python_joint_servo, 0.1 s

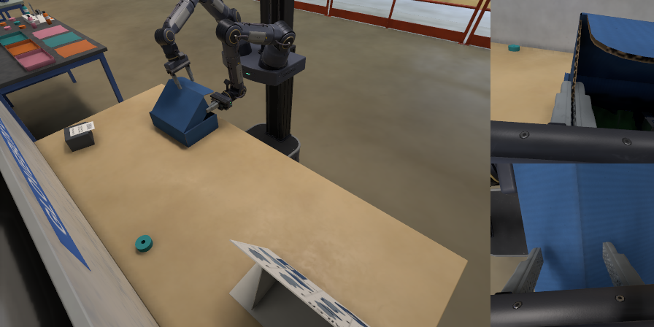R joints -31 60 -23 59 14 73 -79, 565 22 1024, -11 20 -97, 99 5 -10, 69. L joints -11 75 -15 115 12 -98 -2, 562 165 928, 100 8 -1, 8 -100 3, 2. Torso joints 587. Base. Camera 1187 1152 1675, -46 -54 -70, -72 69 -6
right.servo_j([-0.549, 1.043, -0.393, 1.029, 0.248, 1.268, -1.371])
right.gripper.move(0.069)
left.servo_j([-0.192, 1.314, -0.259, 2.006, 0.204, -1.706, -0.039])
left.gripper.move(0.002)
torso.move(0.587)
base.move(0.000, 0.000, 0.000)

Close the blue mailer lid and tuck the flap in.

right.servo_j([-0.546, 1.049, -0.391, 1.035, 0.248, 1.255, -1.374])
left.servo_j([-0.192, 1.309, -0.257, 2.008, 0.205, -1.695, -0.037])
left.gripper.move(0.000)
